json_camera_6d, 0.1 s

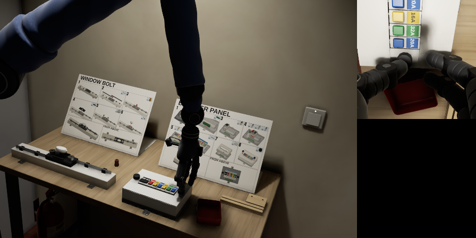R 23 224 1318, -9 91 40, 41 -34 85, 23, tips 0 -24 177, 15 22 178, -15 21 178. Base. Camera 829, 9 -91 -40
{"arm": {"position": [0.023, 0.224, 1.318], "rotation": [-0.909, -0.238, 0.341, 0.406, -0.335, 0.850], "gripper": 0.023, "thumb": [0.000, -0.024, 0.177], "index": [0.015, 0.022, 0.178], "middle": [-0.015, 0.021, 0.178]}, "base": [0.000, 0.000, 0.000]}

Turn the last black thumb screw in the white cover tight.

{"arm": {"position": [0.021, 0.230, 1.320], "rotation": [-0.890, -0.257, 0.377, 0.448, -0.331, 0.830], "gripper": 0.028, "thumb": [0.000, -0.029, 0.178], "index": [0.015, 0.022, 0.178], "middle": [-0.015, 0.021, 0.179]}, "base": [0.000, 0.000, 0.000]}
